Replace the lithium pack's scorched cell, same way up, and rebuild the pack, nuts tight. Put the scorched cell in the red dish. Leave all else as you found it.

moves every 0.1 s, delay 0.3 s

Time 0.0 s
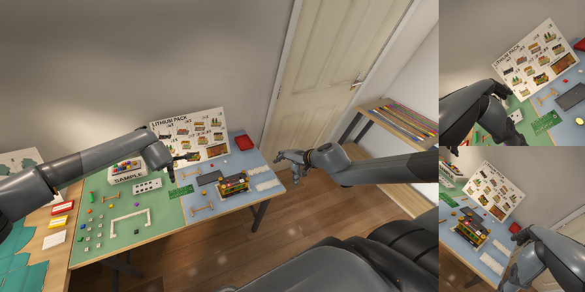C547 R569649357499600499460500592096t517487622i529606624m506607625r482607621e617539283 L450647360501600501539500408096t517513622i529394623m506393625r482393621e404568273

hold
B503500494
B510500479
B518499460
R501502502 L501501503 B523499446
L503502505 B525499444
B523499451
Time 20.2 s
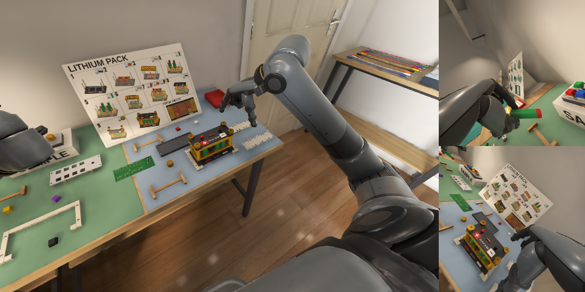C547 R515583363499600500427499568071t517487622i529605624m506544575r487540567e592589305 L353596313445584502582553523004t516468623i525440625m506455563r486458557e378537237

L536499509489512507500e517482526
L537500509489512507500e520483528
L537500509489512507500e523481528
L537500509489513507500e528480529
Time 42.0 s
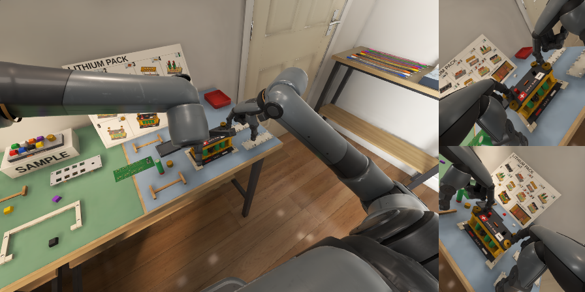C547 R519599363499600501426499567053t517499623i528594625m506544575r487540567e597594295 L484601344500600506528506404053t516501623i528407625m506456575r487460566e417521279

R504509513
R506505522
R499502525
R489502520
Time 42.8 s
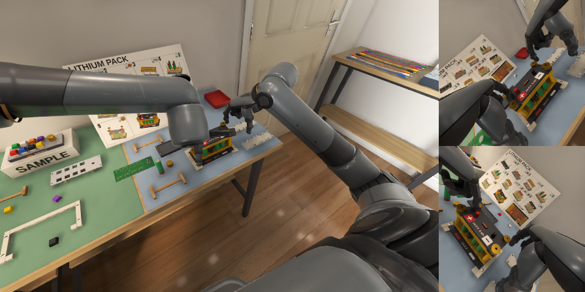C547 R516600373500600501426499567051t517499623i527589625m506544575r487540567e593592302 L484602344499600506528506404053t516501623i528407625m506456575r487460566e416521279

R511501484i500497501 Li499506501
R520501494i500496501
R520502507
R516502519i500495501 Li499508502
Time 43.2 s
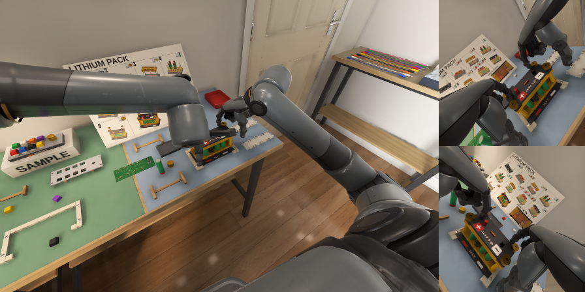C547 R512600367499600502426498567054t517499623i528596625m506544575r487540567e593593302 L484602344500600506528505404053t516501623i528407624m506456575r487460566e417521280

R503503524i500499500
R489502521
R480501509i500503499 Li499508501
R478501496i501505499
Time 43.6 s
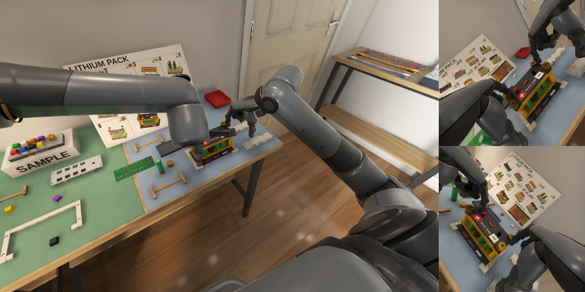C546 R519600370499600502425498566052t517499623i528591626m506544575r487540567e595593298 L484602344500600506528505404054t516501623i528406625m506456575r487460566e417521280

R484501484
R494501477i500500501
R510501483i500496501
R520501493i500496501 Li499506500
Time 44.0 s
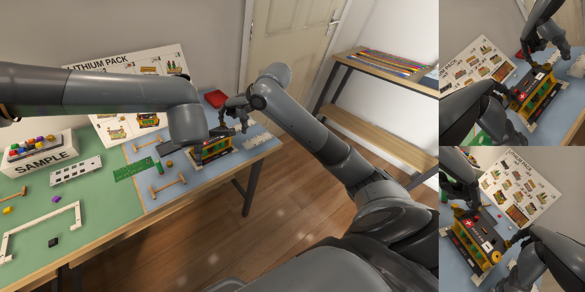C547 R512600371499600501426498568055t517499623i528596624m506544575r487540567e591592303 L483601344499600506528506404052t516501623i528409625m506456575r487460566e417521279

R520501508i500495500
R515502519i500496500
R502503523
R489502520i500501500 Li499508501
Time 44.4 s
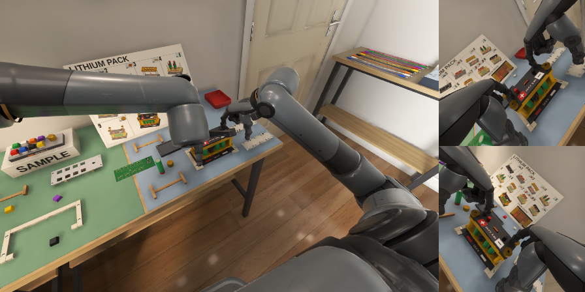C546 R516600366499600502425498566053t517499623i528594625m506544575r487540567e595594299 L484602344500600506528506404054t516501623i528406625m506456575r487460566e417521280

R481500509
R478501496i501505500
R484501484
R495501477
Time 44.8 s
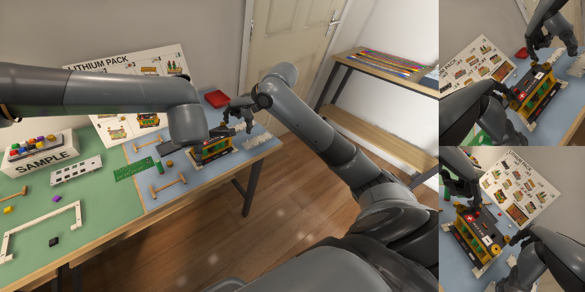C547 R516600373500600501426499567051t517499623i527589625m506544575r487540567e593592302 L484602344499600506528506404053t516501623i528407625m506456575r487460566e417521279

R511501483
R520501494i500496500
R520501508 Li499507502
R516501520
